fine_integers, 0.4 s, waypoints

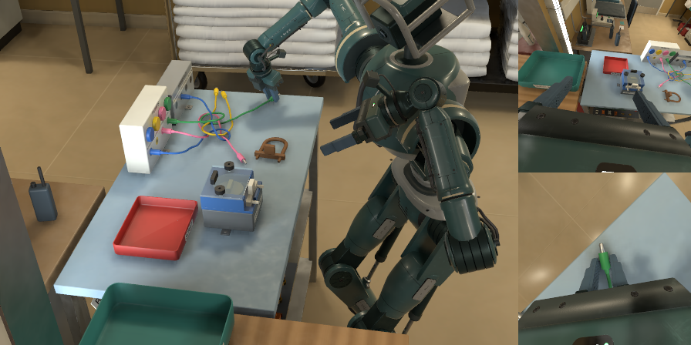R 229 -577 15, -30 -20 -93, -56 83 0, 20. L 315 252 402, 78 -35 -51, -47 -88 -12, 110. Base. Camera 718 1364 1189, -17 -78 -60, -97 25 -4
22897,-57665,1521,8162,-26657,1453,2039,31515,25235,40189,25154,-7214,14695,11000,0,0,0

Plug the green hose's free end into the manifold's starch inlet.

22913,-57569,2020,8163,-26657,1456,38,31514,25237,40191,25154,-7213,14696,11000,17,-5,3
